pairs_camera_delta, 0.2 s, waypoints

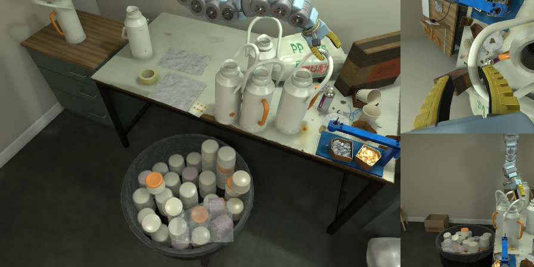R 507 -323 1075, 71 47 53, -70 57 43, 52. Base. Camera 1088, -3 -62 -78

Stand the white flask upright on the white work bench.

position x=-36 y=-32 z=-37 rotation rx=+0.2 ry=-0.4 rz=+0.1 grip=-1 | base forward=+0 left=+0 turn_left=+0.0
